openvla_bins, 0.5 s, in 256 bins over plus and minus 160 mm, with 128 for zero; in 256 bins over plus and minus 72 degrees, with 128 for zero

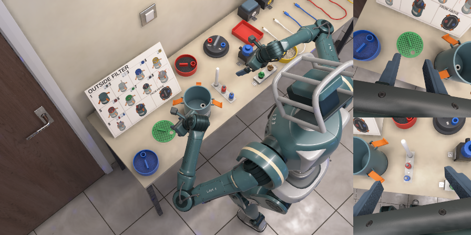R 307 -239 1641, -39 14 91, 55 -76 35, 110. L 3 25 1563, -39 3 92, 67 -68 30, 40. Base. Camera 1655, -5 -44 -90

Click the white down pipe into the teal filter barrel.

128 128 128 128 128 128 255 128 128 128 128 128 128 94 181 183 121
